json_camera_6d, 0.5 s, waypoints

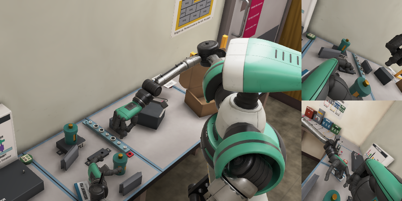R -112 137 1556, -28 91 30, -68 3 -73, 0, tips 21 44 80, 17 48 125, 6 43 74, -10 40 66, -23 39 60. L -159 247 1568, 53 -16 83, 81 40 -43, 76, tips 15 -1 124, 24 -92 126, 6 -92 126, -10 -41 66, -21 -39 59. Base. Camera 1220, 9 -81 -58
{"right": {"position": [-0.112, 0.137, 1.556], "rotation": [0.674, 0.409, -0.615, -0.683, 0.028, -0.730], "gripper": 0.000, "thumb": [0.021, 0.044, 0.080], "index": [0.017, 0.048, 0.125], "middle": [0.006, 0.043, 0.074], "ring": [-0.010, 0.040, 0.066], "little": [-0.023, 0.039, 0.060]}, "left": {"position": [-0.159, 0.247, 1.568], "rotation": [0.267, -0.900, -0.344, 0.806, 0.404, -0.432], "gripper": 0.076, "thumb": [0.015, -0.001, 0.124], "index": [0.024, -0.092, 0.126], "middle": [0.006, -0.092, 0.126], "ring": [-0.010, -0.041, 0.066], "little": [-0.021, -0.039, 0.059]}, "base": [0.000, 0.000, 0.000]}

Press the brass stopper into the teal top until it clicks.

{"right": {"position": [-0.112, 0.137, 1.557], "rotation": [0.674, 0.409, -0.615, -0.683, 0.028, -0.730], "gripper": 0.000, "thumb": [0.021, 0.044, 0.080], "index": [0.017, 0.049, 0.125], "middle": [0.006, 0.044, 0.075], "ring": [-0.010, 0.040, 0.067], "little": [-0.022, 0.039, 0.060]}, "left": {"position": [-0.158, 0.239, 1.563], "rotation": [0.266, -0.900, -0.346, 0.805, 0.404, -0.433], "gripper": 0.077, "thumb": [0.015, 0.000, 0.124], "index": [0.024, -0.092, 0.126], "middle": [0.006, -0.093, 0.125], "ring": [-0.010, -0.041, 0.066], "little": [-0.021, -0.039, 0.059]}, "base": [0.000, 0.000, 0.000]}
